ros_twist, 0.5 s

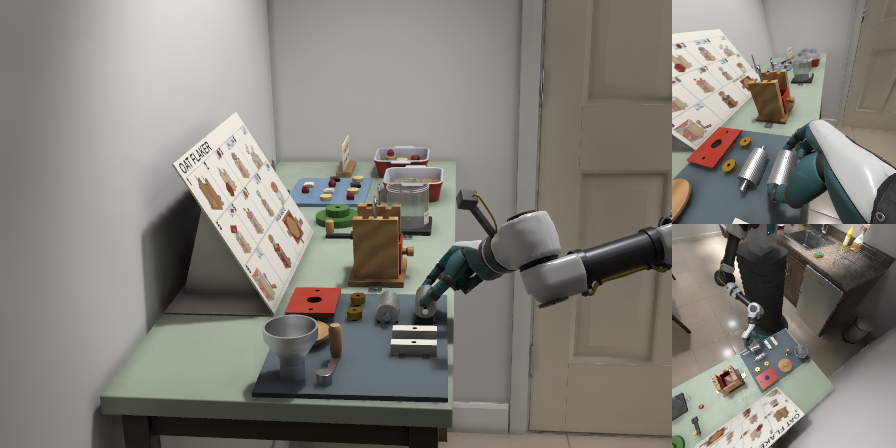R 398 -580 56, 67 -23 -70, -32 -95 0, 32, tips 14 13 124, 13 78 125, 6 43 64, -10 41 57, -22 41 52. Base. Camera 785 665 609, -18 -93 -32, -98 20 -4

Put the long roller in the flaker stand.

twist: {linear: {x: 0.007, y: -0.088, z: 0.175}, angular: {x: 0.01, y: 0.08, z: 0.04}}
gripper: {position: 0.018}
thumb: {thumb_x: 0.000, thumb_y: 0.000, thumb_z: 0.000}
index: {index_x: 0.000, index_y: 0.000, index_z: 0.000}
middle: {middle_x: 0.000, middle_y: 0.002, middle_z: -0.001}
ring: {ring_x: -0.001, ring_y: 0.005, ring_z: -0.003}
little: {little_x: -0.001, little_y: 0.002, little_z: -0.002}
cmd_vel: {linear: {x: 0.000, y: 0.000}, angular: {z: 0.000}}
